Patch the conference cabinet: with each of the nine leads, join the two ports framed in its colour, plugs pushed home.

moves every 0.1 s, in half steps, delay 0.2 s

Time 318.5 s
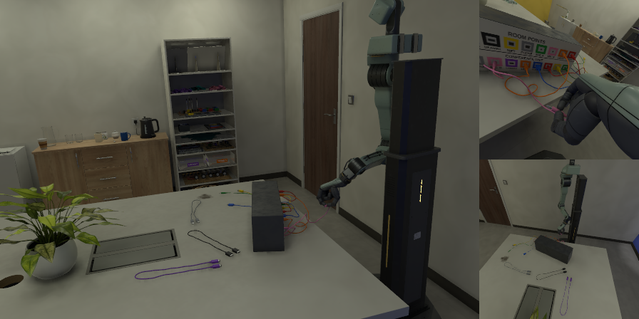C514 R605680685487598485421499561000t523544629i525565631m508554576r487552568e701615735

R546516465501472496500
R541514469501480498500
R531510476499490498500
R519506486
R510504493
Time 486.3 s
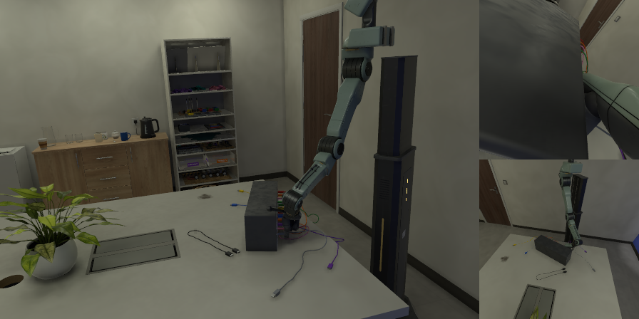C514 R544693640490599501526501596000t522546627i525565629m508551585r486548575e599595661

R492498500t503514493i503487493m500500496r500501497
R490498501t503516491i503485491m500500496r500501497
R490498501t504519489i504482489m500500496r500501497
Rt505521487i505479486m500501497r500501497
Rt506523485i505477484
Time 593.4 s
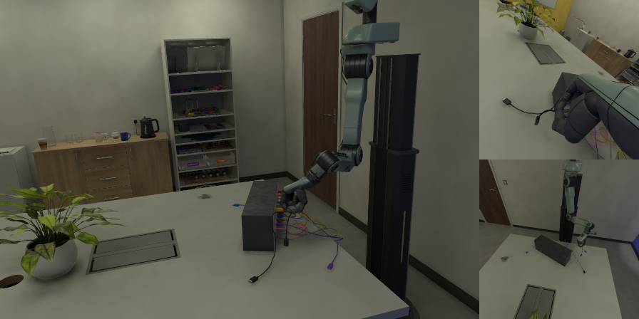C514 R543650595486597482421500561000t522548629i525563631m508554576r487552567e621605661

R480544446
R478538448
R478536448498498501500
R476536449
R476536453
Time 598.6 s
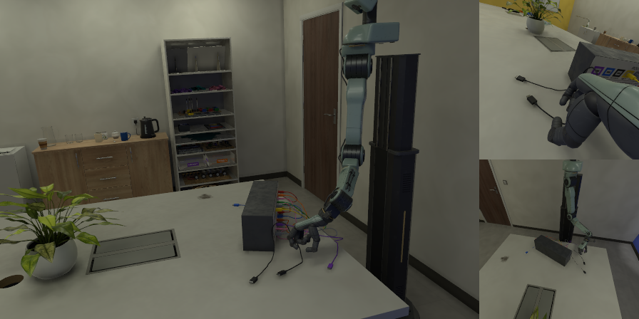C514 R552683587479593471419500559018t522530628i523582631m508552590r487549580e625606663

R484480496
R472466491500498500500
R460452491
R449440488500496500500
R439434485500494500500
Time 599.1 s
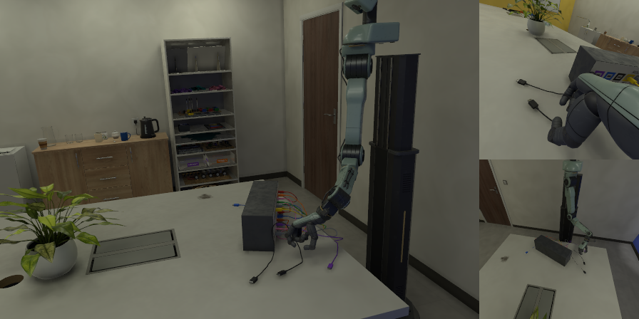C514 R546676585479593471419500558018t522530628i523582631m508552590r487549580e624605662

R434430482500494500500
R432432483500492500500
R430434481501492502500
R430436481501492502500
R427438480500492500500
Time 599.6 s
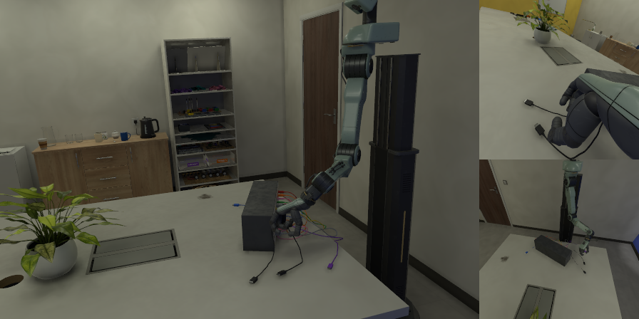C514 R530659581481593470415500553018t522530628i523582631m508552590r487549580e615602656

R425444480500492500500
R432454483498494501500
R442462486498496501500
R459472489
R475484493501498502500
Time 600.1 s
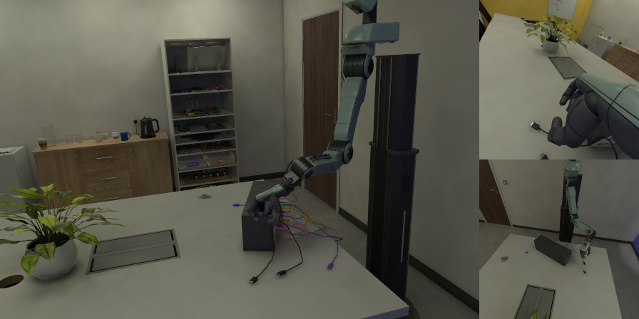C514 R509643575484593468412501547018t522530628i523582631m508552590r487549580e603596648

R489494497
hold
hold
hold
hold
hold
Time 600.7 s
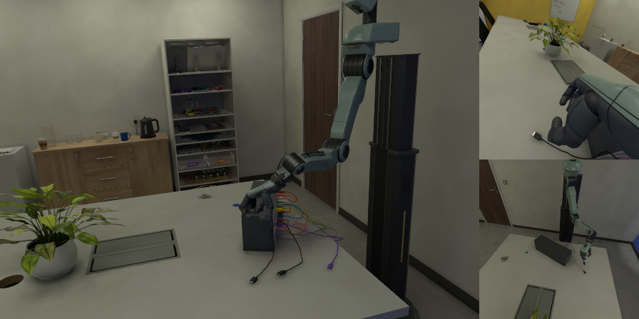C514 R505641574483593468411500546018t522530628i523582631m508552590r487549580e601595646

R502500499
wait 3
R500502500
R500510500e500510500
R500522500e500522500
R500532500e500534500
R500540500e500540500
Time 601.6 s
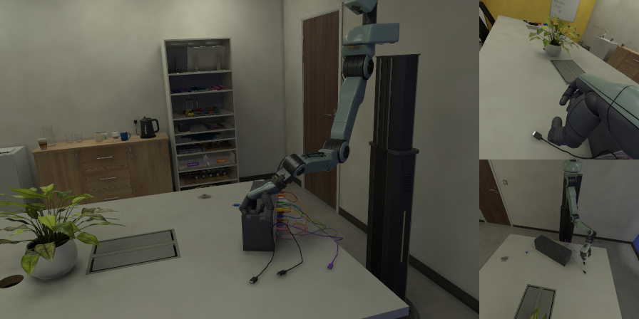C514 R505644574483593468411500546018t522530628i523582631m508552590r487549580e601597646

R500548500e500542500
R500550500e500542500
R500544500e500542500
R500540500e500542500
R500540500e500542500
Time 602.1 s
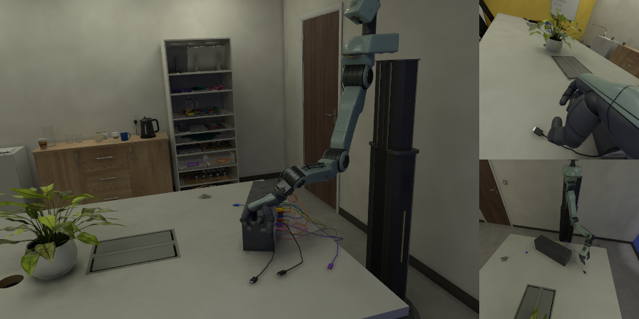C514 R505658574483593468411500546018t522530628i523582631m508552590r487549580e601608646

R500540500e500542500
R500540500e500542500
R500542500e500542500
R500542500e500542500
R500540500e500542500
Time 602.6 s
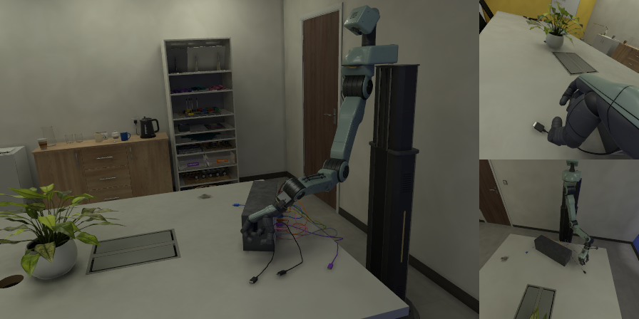C514 R505668574483593468411500546018t522530628i523582631m508552590r487549580e601620646

R500542500e500542500
R500542500e500542500
R500542500e500542500
R500540500e500542500
R501540502e500542500
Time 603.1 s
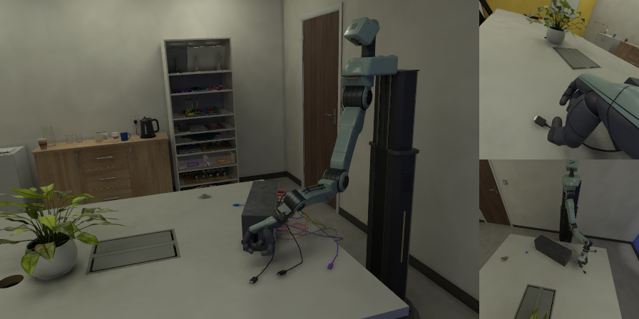C514 R505680574483593468411500546018t522530628i523582631m508552590r487549580e601632646

R501538502e500540500
R500532500e500538500
R500522500e499534498
R500510500e500518500
hold
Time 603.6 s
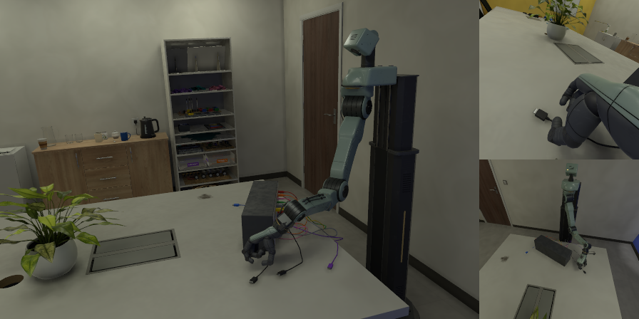C514 R505690574483593468411500546018t522530628i523582631m508552590r487549580e601643646

hold
hold
R496508493500498500500i500501500
R491512484500496500500t500499500i500502500
R486516475500488500500
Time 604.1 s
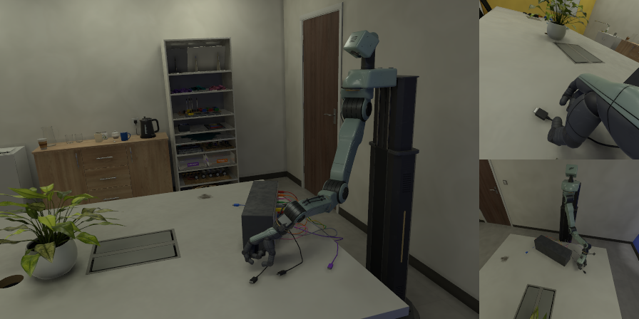C514 R505691573484593468411500545018t522530628i523582631m508552590r487549580e601643646

R483522472500482500500
R484532474500486500500
R487540479500490500500
R494534487
R499526496
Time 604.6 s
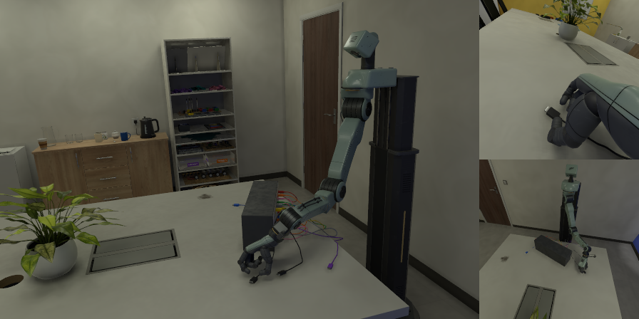C514 R501698566488594467406500535020t522529628i523584631m508552590r487549580e596639642

R500512500498500501500
hold
hold
hold
R500502500
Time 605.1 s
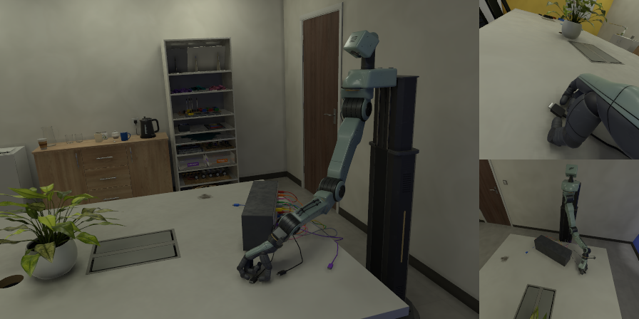C514 R501701566488593466406500534020t522529628i523584630m508552590r487549580e596639642

R500504500
R500506500
Ri499500500
Rt500503500i500497500
Rt500505500i500495500
hold
Ri501496501
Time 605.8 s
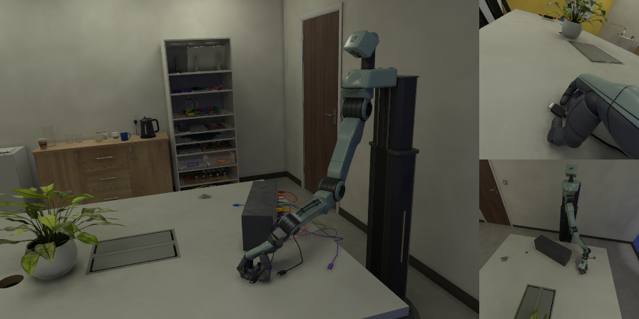C514 R501701566488593466406500534016t523531628i523581630m508552590r487549580e596639642

Ri500496501
Rt499501501i500496501
Rt499502500i500495500
Rt500503500i501495500
Rt500504500i501495500
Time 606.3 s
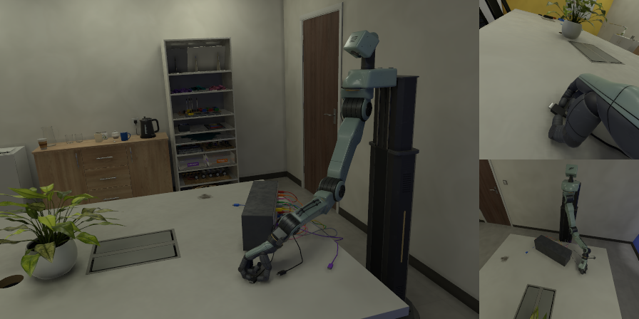C514 R501701566488593466406500534009t523535628i524574631m508552590r487549580e596639642

Rt500501500i500499499m500500499
Rt500503499i500497498m500500497r500500497
Rt500506497i501494496m500499496r500500496
Ri501494497m500500496
Rt500506498i501493497m500500496r500500497
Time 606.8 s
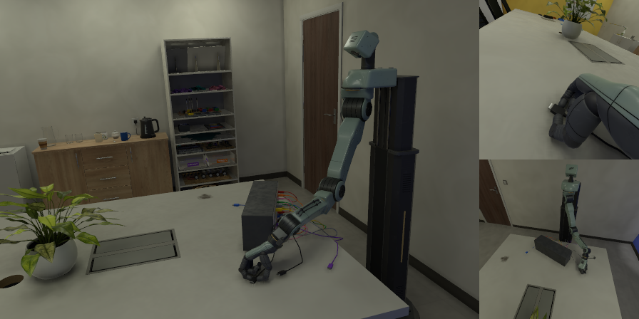C514 R501702566488593466406500534006t523537627i524572630m508552586r487549576e596639642

Rm500500496r500500497
Rm500500496r500500497
Rm500500496r500500497
R500502500m500500496r500501497
R500494500e500490500
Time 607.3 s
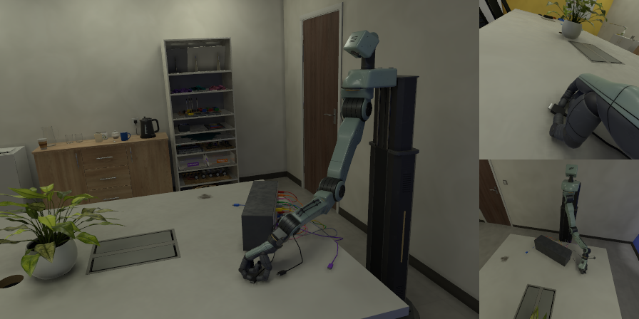C514 R501702566488593466406500534006t522538627i524572630m508552580r487549572e596639642

R500480500m500501497r500501497e500476500
R500464500t501503499i501495498e500464500
R500452500t501501500i501497499r500501498e501460502
R500448500m500501500e502460501
R500456500m500500501r500501501e501460502
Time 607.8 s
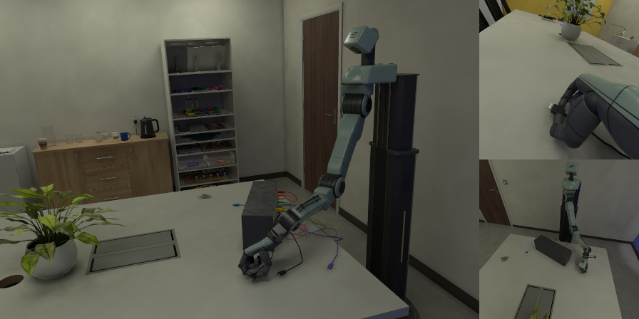C514 R501693566488593466406500534007t523537628i524573630m508553576r487550568e596632642

R501462502m500500502e500460500
R500458500e500460500
R500460500e500460500
R502462499e500460500
R500460500e500460500
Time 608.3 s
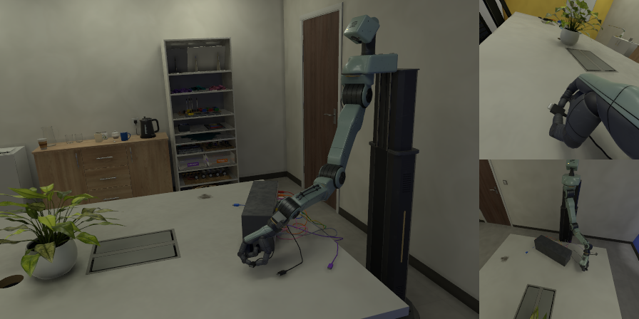C514 R501682566488593466406500534007t523537628i524573631m508553578r487551569e596621642

R500460500e500460500
R500462500e500460500
R501460502e500460500
R500460500e500460500
R500462500e500460500
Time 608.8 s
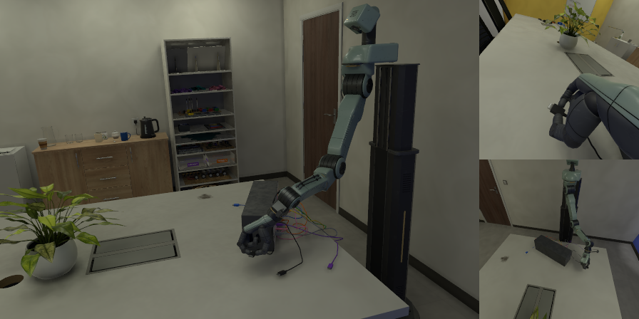C514 R501670566488593466406500534007t523537628i524573631m508553578r487551569e596610642

R500462500e500460500
R500466500e500460500
R500476500e499462498
R500486500e500476500
hold
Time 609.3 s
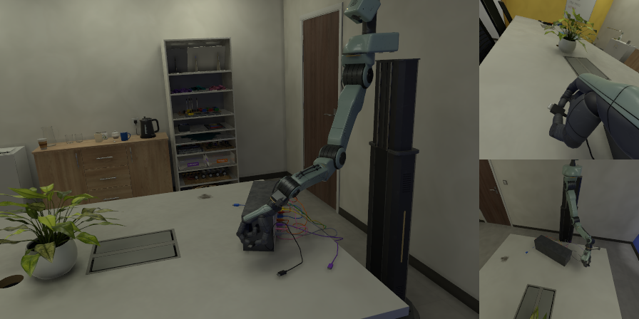C514 R501662566488593466406500534007t523537628i524573631m508553578r487551569e596599642

hold
hold
hold
R506488505t501503499i500496499
R513476509t501505498i501494498m500500499
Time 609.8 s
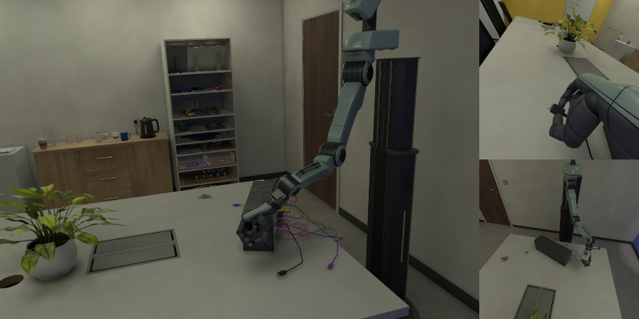C514 R501661566488593466406500534007t523537628i524573631m508553578r487551569e596598642

R524456516r500500499
R532440524t501507498i501493497m500500498
R540426528r499500498
R545420533t501509497i501491496
R551420537t501510496i501490495m500501499
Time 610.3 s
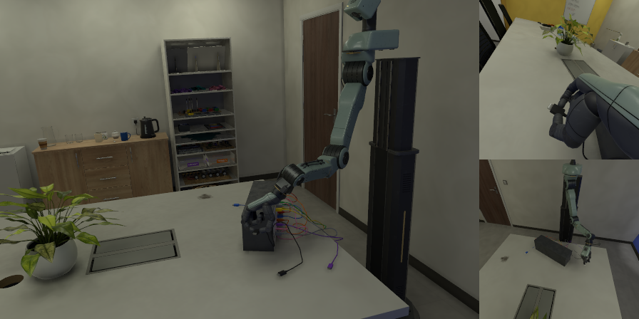C514 R509645572487593466406500534006t523537628i524572631m508553576r486551568e603603648

R556424540t501511495i502489494
R561428543t502513495i503488494
R564434548i502487493
R570446554
R574460559t502513494i502487493
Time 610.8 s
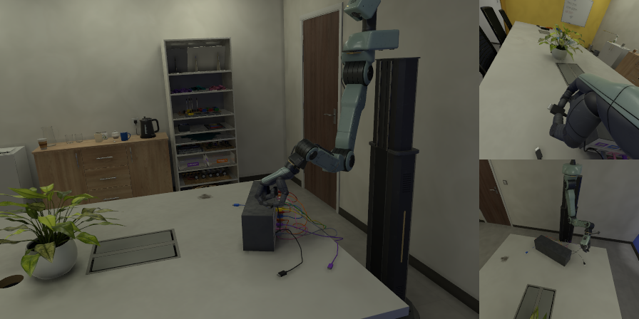C514 R524627582487593466406500534006t522538628i525572631m508554576r486551567e612609656

R577476563
R580488566500502500500
R581504568500504500500
R578520567499508498500
R569534563498516499500
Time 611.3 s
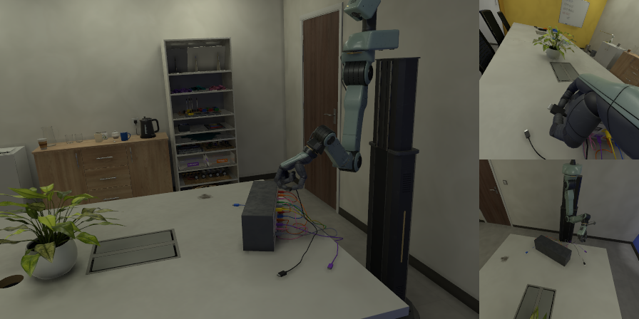C514 R546621600486593465407499536006t522538628i524572631m508554576r486551567e626615672

R558544556496524501500
R547548545494530502500
R533548534496534501500
R524552526498536501500
R519558523498536501500
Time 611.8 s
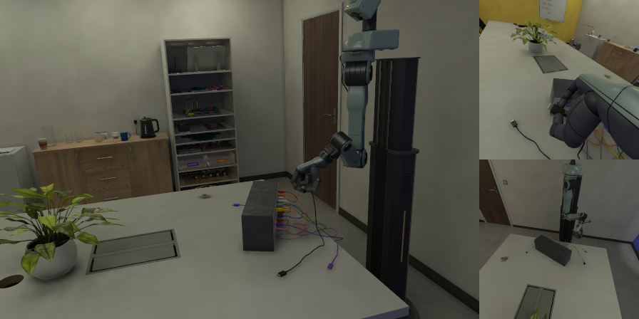C514 R560632614476591466418500557006t522538628i524572631m508554576r486551567e638616689

R518570526500536500500
R516578526500536500500
R507586523500534500500
R497592520501534498500
R488594514501534498500
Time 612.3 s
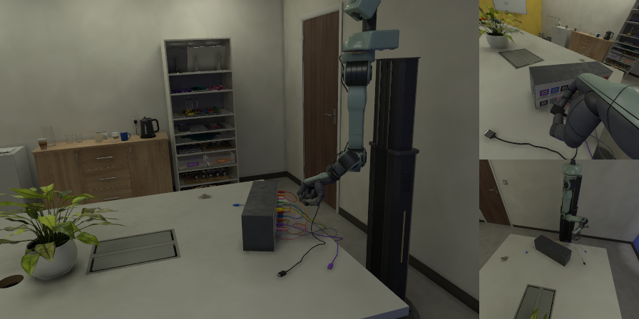C514 R564655622464590476445500583006t522538628i524572631m508554576r486551567e638616691

R480592510499534498500
R477578507499534498500
R478558504499534498500
R476548503501536498500
R473546502503536497500
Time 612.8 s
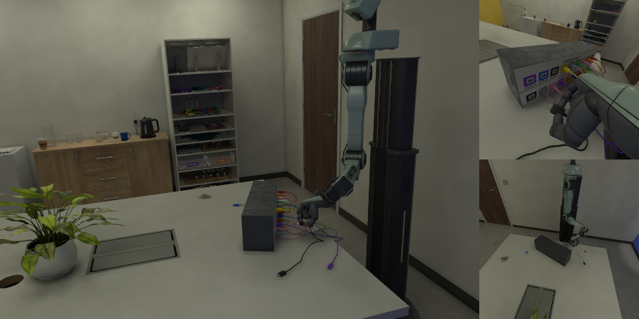C514 R558677625459591489475501597006t522538628i524572631m508554576r486551567e633616680

R467548501503530495500
R459550502504526493500
R463542503503520491500
R472530504502512493500
R485520505
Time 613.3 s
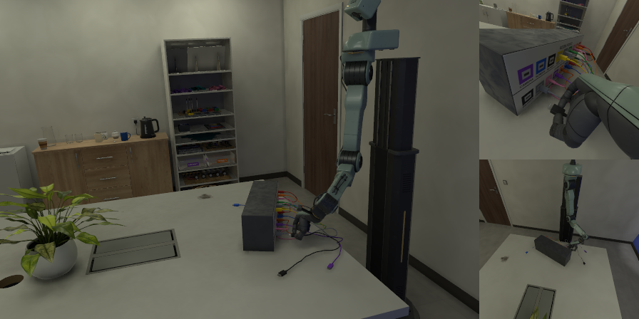C514 R549689626462593502500498600006t522538628i524572631m508554576r486551567e620612662

R492510502499502498500
Rt502512495i502488494r500501500
Rt502508497i501492496
R500500500t502505498i501494497
hold
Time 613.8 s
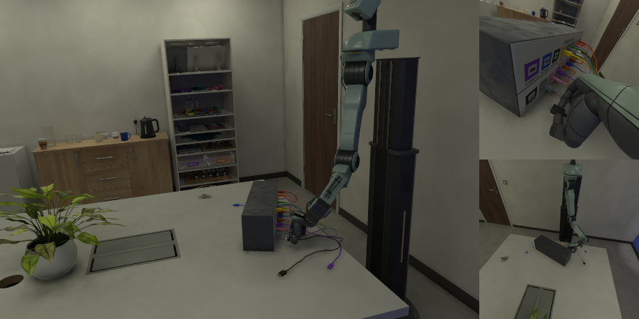C514 R547692626464593503502498600006t523538628i524572631m508554576r486552567e618611659

R500500500
Rt501506498
hold
hold
R492498500
R480498504499500498500
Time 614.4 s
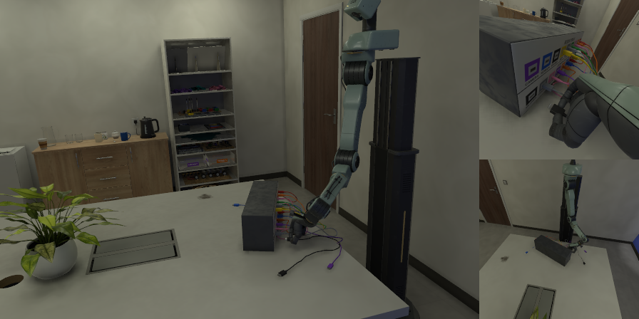C514 R547692626464593503502498600007t523537628i524572631m508554576r486552567e617611659

R468498505499502496500
R461498508501502496500
R464498504
R474498504
R486498502
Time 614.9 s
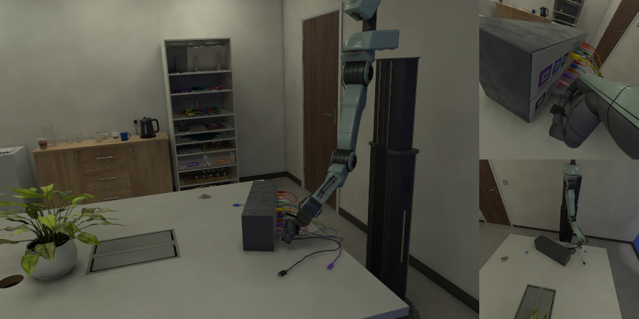C514 R539692628467594503503497600007t523537628i524572631m508554576r486552567e612609657

R492498502
hold
Rt501507497i501493497
Ri501494497
Rt501508497i501493496
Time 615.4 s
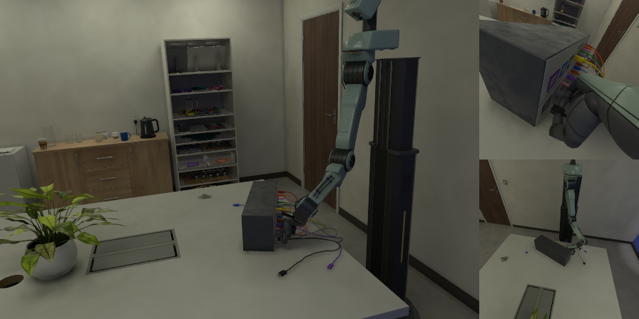C514 R536691628467594504503497600007t523537628i524571631m508554576r486552567e611609656

Rt502510497i502491496
Rt502511496i502490495
Rt502512495i502489494
Rt502513494i502488493
hold
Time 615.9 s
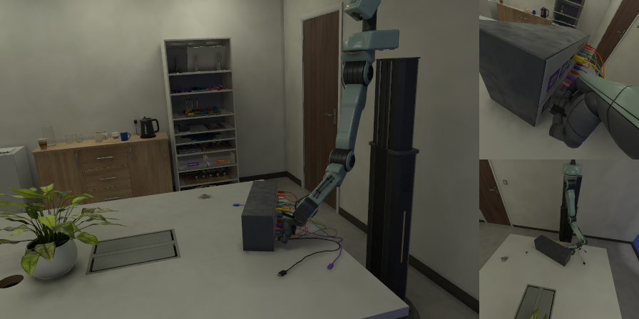C514 R536691628467594504503497600007t523537628i524571631m508554576r486552567e611609656

R499502502498502501500
R497502503498504501500
R495502504500504500500
R493502504
R491502505
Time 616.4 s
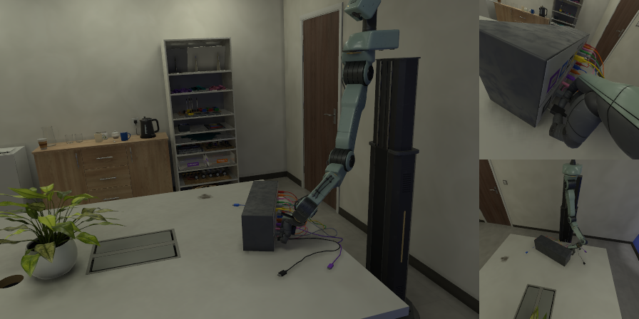C514 R536692628466594505506497600007t523537628i524571631m508554576r486552567e610608655

R493502504
R493502504
R493502504
hold
hold
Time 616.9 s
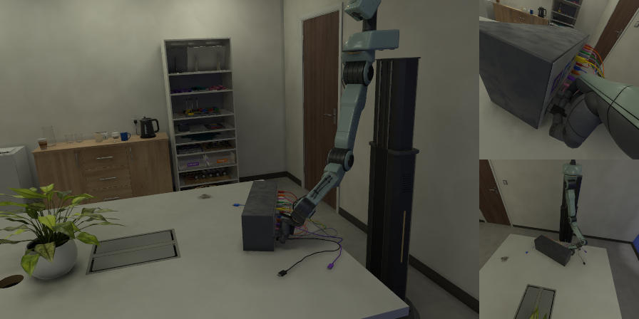C514 R534691628467594505506497600007t523537628i524571631m508554576r486552567e609608654

R495502504498502499500
R492500502
R492500500496504501500
R490500501496504501500
R490500501
R488500501
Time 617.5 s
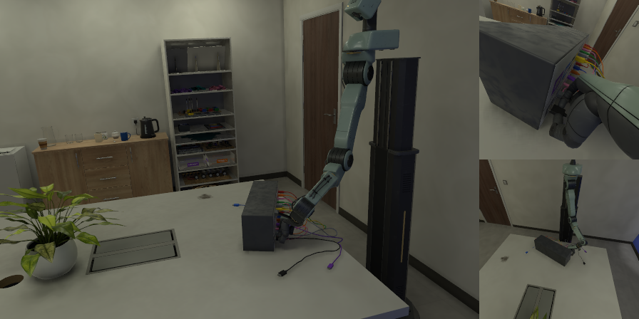C514 R534691628467594505508498600007t523537628i524571630m508554576r486552567e608607654

hold
hold
hold
hold
hold
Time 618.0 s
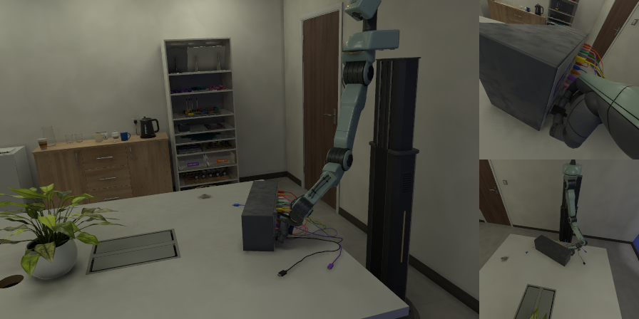C514 R533691629467594505509498600006t523537628i524571630m508554576r486552567e607607654

R491500498t504521490i504481489m500499501r500499501
R489502499498502501500t505528484i506475483
Rt505529484i506474483
R487502498t505530483i506473482
R485502498496500499500m500501499r500501499
R483502499496502499500
R483502499
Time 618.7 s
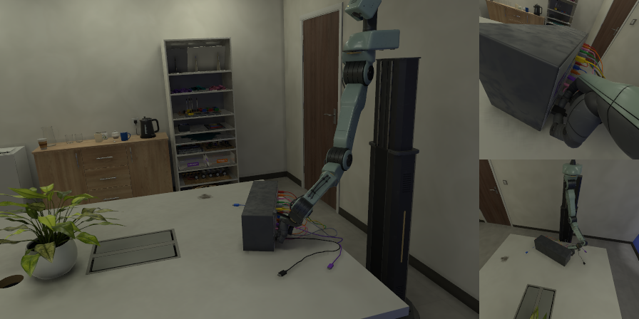C514 R533691628467594505510498599005t522538629i524571631m508554576r486551568e606607653

R481502499
hold
hold
hold
R480502497
hold
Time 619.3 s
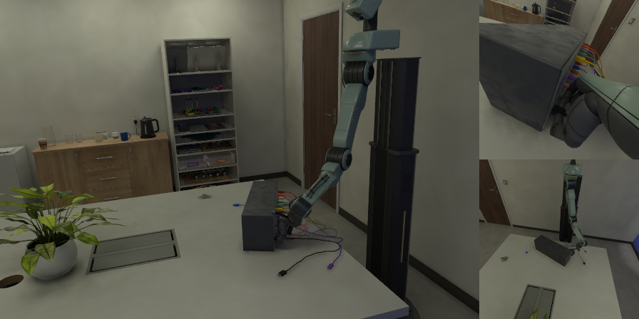C514 R532691628467594506511498599006t522538629i524571631m508554576r486552567e605606652

hold
hold
R479500500
hold
hold
R479500500t504529482i506473480
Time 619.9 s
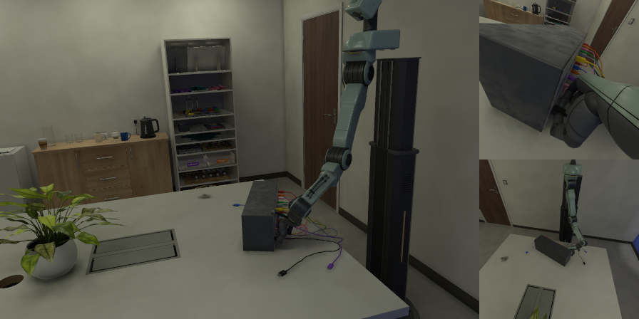C514 R532691629467594506511498599006t522538629i524571631m508554576r486552567e605606652

hold
hold
hold
R489500497
R497500497t504523488i505478486
R496500495t501508496i501492496
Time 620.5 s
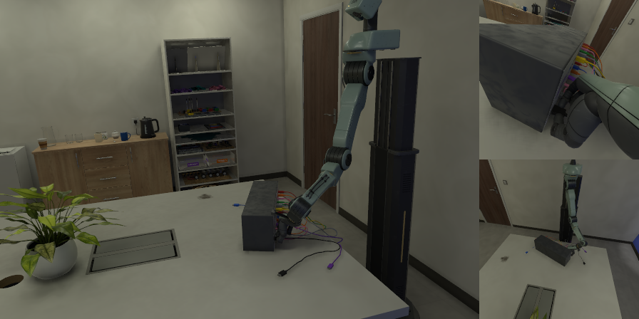C514 R532691629467594506512498599006t521538629i524571631m508554576r486552567e605606652

R496498495t500499500i499500500
R502490491i500501500
R507476488t500498500
R514458477498496501500i500500499
R519446465498490501500t500498500
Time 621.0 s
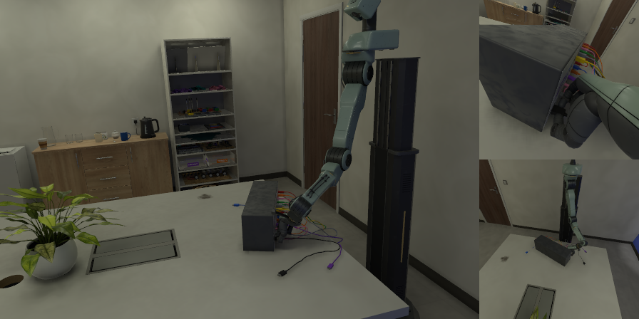C514 R533690628467594505511499599008t521537629i523575632m508554576r486552567e607607653

R514446450500480500500t500496500i499505499m500499505r500498504
R508454437501470502500t501493501i499508499m500499507r500499506
R502464435499466502500t501493500i499508499m500500507r500499506
R499472442498464501500t501497500m500500507r501499506
R499476446500464500500m500499506r501499505
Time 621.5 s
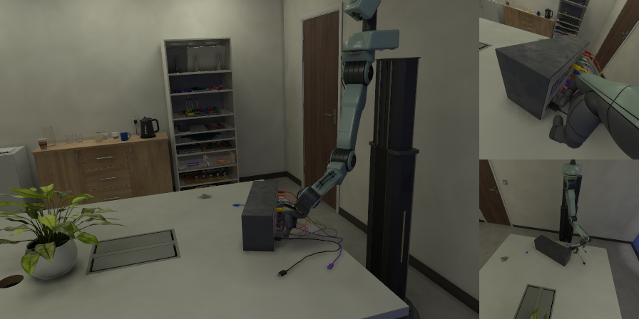C514 R536677615466594498493499600016t522531629i523580631m508553581r486551572e613608653

R502480449501464502500m500499505r501498505
R502482449499464502500r500499503
R499484448498464501500
R501486446498464501500m500500501
R500486444498464501500
